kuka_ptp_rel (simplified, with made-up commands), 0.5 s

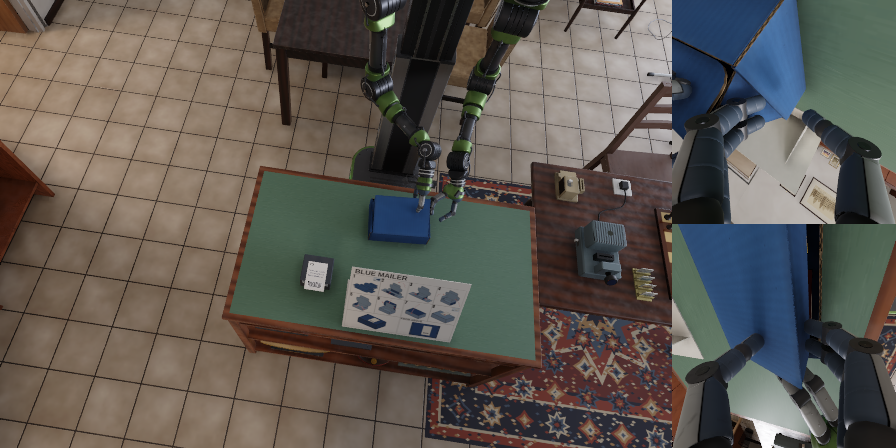R joints -43 1 89 -43 -52 -123, 491 48 125, 26 1 -97, -96 -3 -26, 42, tips 0 -30 146, 12 29 147, -12 29 148. L joints -9 -16 90 -33 -35 -43, 507 137 83, 72 -47 -52, 23 86 -46, 39, tips 0 28 145, 12 -28 147, -12 -28 146. Torso joints 789. Base. Camera 1424 -253 1797, -43 -1 -90, -13 99 5

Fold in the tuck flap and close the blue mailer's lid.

R: PTP_REL {A1 -0.17, A2 -0.34, A3 0.25, A4 -0.36, A5 0.20, A6 0.48}
R: GRIP(27.2)
R: SET_thumb({thumb_x 0.0, thumb_y -2.4, thumb_z -0.4})
R: SET_index({index_x 0.0, index_y 3.2, index_z -0.9})
R: SET_middle({middle_x 0.0, middle_y 1.7, middle_z -1.0})
L: GRIP(35.2)
